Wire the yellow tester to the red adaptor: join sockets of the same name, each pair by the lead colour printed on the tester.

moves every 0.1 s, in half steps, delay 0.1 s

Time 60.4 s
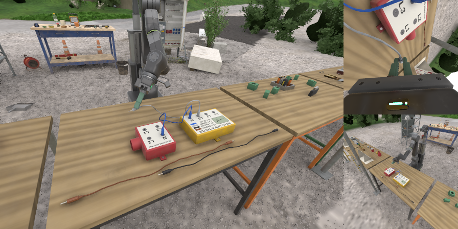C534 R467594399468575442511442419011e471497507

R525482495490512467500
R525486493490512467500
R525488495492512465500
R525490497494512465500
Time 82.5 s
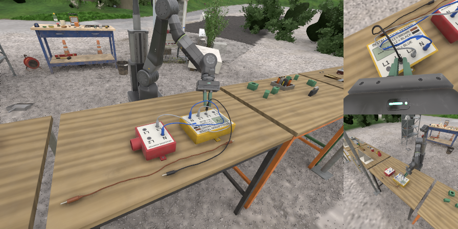C534 R552602424502579439400500497011e494501507

R502514502
R502512504
hold
hold
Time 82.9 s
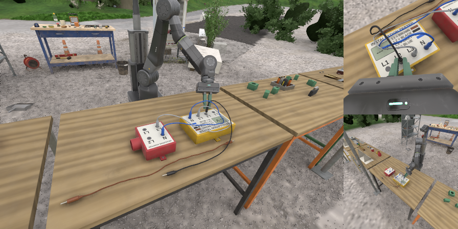C534 R552605424502579438400500497011e496502506

hold
R500510504
R500518504
R500522504
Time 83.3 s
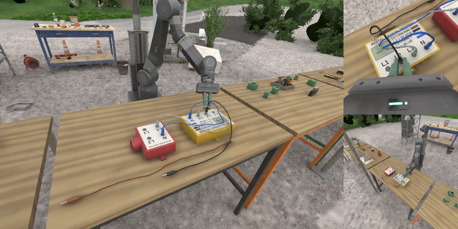C534 R552605424502579438400500497011e496502506

R500524502
R500524502
R500528502
R500528502
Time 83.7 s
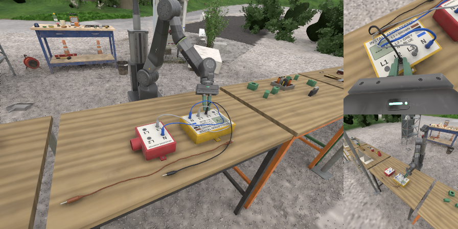C534 R552607424502578437400500497011e497502505

hold
R500512504
R500502504
R500500504
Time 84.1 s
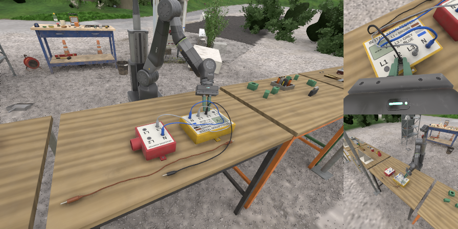C534 R552608424502578438400500497011e498503505

hold
hold
R502500504500500500517
hold
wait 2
